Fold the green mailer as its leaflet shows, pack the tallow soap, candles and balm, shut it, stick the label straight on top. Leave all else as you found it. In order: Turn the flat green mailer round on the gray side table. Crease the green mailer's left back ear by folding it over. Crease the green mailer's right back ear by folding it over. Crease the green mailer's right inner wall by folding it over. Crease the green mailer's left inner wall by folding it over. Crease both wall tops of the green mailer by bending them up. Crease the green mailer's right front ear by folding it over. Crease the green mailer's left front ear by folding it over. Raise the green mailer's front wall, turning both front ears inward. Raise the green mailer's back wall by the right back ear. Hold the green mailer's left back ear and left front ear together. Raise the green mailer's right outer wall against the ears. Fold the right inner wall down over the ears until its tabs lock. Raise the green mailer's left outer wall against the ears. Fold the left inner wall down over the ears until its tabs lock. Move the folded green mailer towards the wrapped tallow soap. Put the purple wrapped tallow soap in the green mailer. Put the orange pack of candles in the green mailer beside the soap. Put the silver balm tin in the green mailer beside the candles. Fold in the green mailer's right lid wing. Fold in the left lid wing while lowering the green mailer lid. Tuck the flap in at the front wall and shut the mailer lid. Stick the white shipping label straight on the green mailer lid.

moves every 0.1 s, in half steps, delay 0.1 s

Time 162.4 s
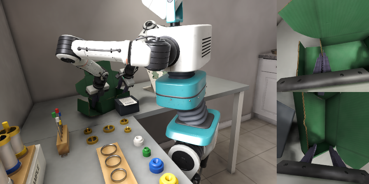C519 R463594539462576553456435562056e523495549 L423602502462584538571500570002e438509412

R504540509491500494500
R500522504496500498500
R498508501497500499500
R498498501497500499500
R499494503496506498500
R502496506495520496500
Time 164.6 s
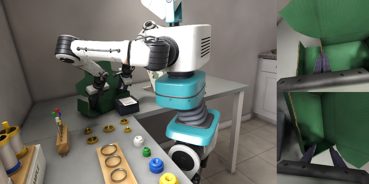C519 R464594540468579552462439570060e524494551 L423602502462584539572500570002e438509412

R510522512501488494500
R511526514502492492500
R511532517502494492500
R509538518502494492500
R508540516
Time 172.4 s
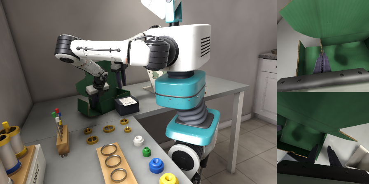C519 R467587541500599511557491582040e534501563 L423603502463584539572500569002e438508411

R498526497484526501500
R498532497487522501500
R498522497494514502500
R498508501498504501500
hold
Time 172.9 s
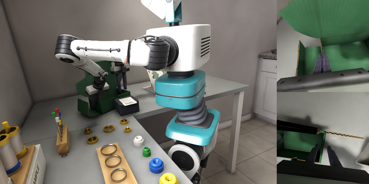C519 R467592540500600500571500570040e536506565 L423603502463584539572500569002e438508411

hold
R498530497500502500500e492506495 L497510495
R498556494500502500460 L497504495
R500542496
hold
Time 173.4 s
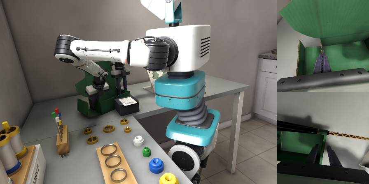C519 R467599539500600500572500570040e534508565 L423603502463584539572500569002e438508411

R500500500
hold
hold
R499502503 L499502498
R492502517500492500500 L501502502500492500500
R483502533500484500500 L506502506500482500500
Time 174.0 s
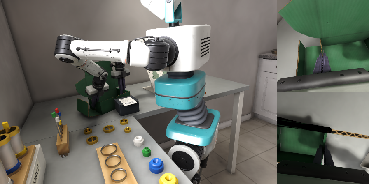C519 R467600539500600500572500570008e534509565 L423603502463584539572500569002e438508411

R478502540500476500500 L510502505500476500500
R475502542500472500500 L516502502500472500500
R471502540500470500500 L518502498500470500500
R470502534500470500500 L518502495500470500500
R476502525500476500500 L516502495500476500500
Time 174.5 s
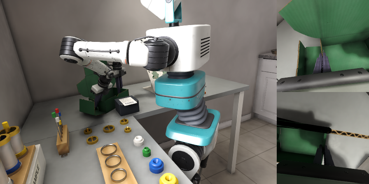C519 R460600550500600500551500586008e531513563 L427603502454584528551500586002e440510421

R484502515500482500500 L513502494500482500528
R491502508
hold
hold
hold
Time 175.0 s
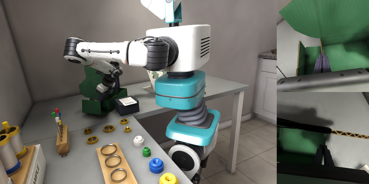C519 R457600553500600500541500591008e529514562 L430603502451584522542500591003e441511424

hold
L501496502
L506478498
L509456496501500497540
L512444497505502485540
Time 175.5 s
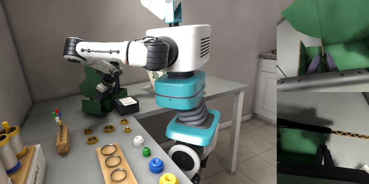C519 R457600553500600500542500591008e529514562 L430601501451584523542500591030e441510423

L513444501509506473540
L511444502511506469540
L511444502513506468540
L510444501513508468540e496486438
L506444494513508468528
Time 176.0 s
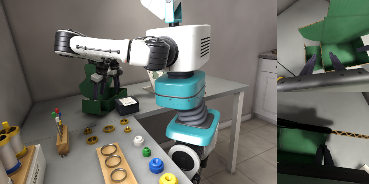C519 R457600553500600500542500591008e529514562 L434584501475591533544480588079e439503405

L495452482513508468500
L483464470513506468532
L478480462511506469500
L477494460511508469500
L481514463512508466500
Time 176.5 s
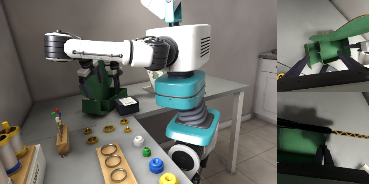C519 R457600553500600500542500591008e529514562 L430573494504589544540458581128e439509388

L485534469511508469500
L491562482507504481500
L498586497
L506596513500500500500
L511590524e495532532
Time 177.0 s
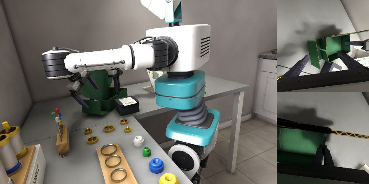C519 R457600553500600500542500591008e529514562 L428586488522584550535445576128e439519385

L506556517
L502516506
hold
hold
hold
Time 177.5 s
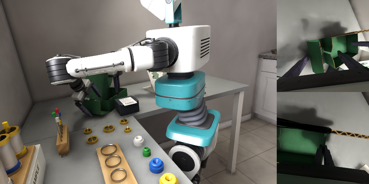C519 R457600553500600500542500591008e529514562 L429598492522584550535445576128e438524389

hold
R500508500 L504498509
R500514500 L510492520
R500516500 L512470526503500498500
L511450528508500497500
L513446532513500494500
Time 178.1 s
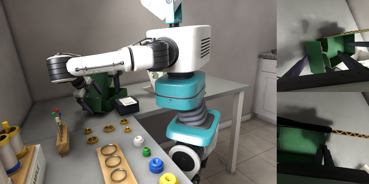C519 R457600553500600500542500591008e529514562 L431594495523583551534444575128e438523391

L513456532515500493500
L513466532515500493500
L512474530515500493472
L511486528512500492500
L508498523508500495460
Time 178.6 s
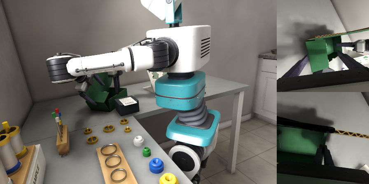C519 R457600553500600500542500591008e529514562 L435584503527575561531433568128e438523391

L504512517503500498460
L499522506498500501460
L496528493489500505471
L495528489482500509500
L496520493485500507500e498480516
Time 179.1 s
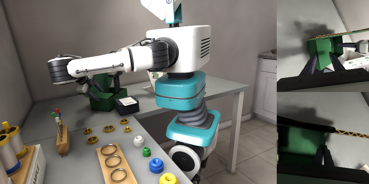C519 R457600553500600501542499591008e529515562 L435588504526577558532436570056e437524393

hold
L497502499
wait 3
L498502501
L498504504
hold
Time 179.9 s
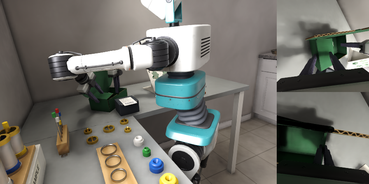C519 R457600553500600501542500591008e529514561 L435589503524580555533440573056e437522395

hold
hold
L505504504491502508500
L509508506484506515500
L510510508480510517500
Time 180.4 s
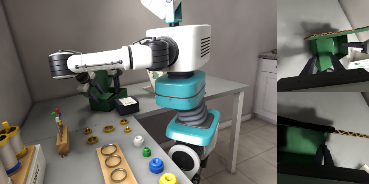C519 R457600553500600501542499591008e529514561 L435590504522583551537445575056e437521397

L505510504479514519500
L498508504481518519500
L493508504484522520500
L491508504485524521500
L491508501487526520500
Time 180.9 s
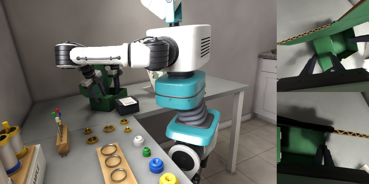C519 R457600553500600501542500591008e529514561 L436592505512594533557466575056e437514409

L491506501489528519500
L491508501488528518500
L490508499489528516500
L490506499489530516500
L492506498489530516500e507488522
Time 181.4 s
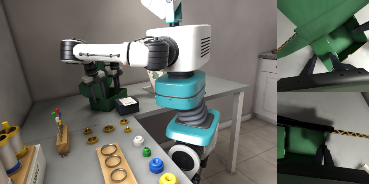C519 R457600553500600500542500591008e529514561 L434594504502598520579486559056e439512417

L492506498491530515500
L492506495491532515500
L492506495491532515500
L492506495491530515500
L493506497489528516500
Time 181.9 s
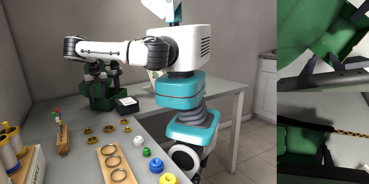C519 R457600553500600500542500591008e529514561 L432595503491599511595505532056e441509423

L493506497488522522500
L495504496489516526500
L497504495485510529500
L500504496482504531500e526476552
L500502496483502533500
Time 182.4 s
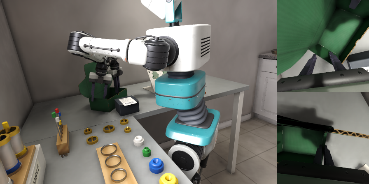C519 R456600553500600500543500591008e529514561 L431595502469595500593531520058e445504432

L501502497487504535500
L502502499487510535500
L503502501487516532500
L504506502491526523500
L503508501493530514500
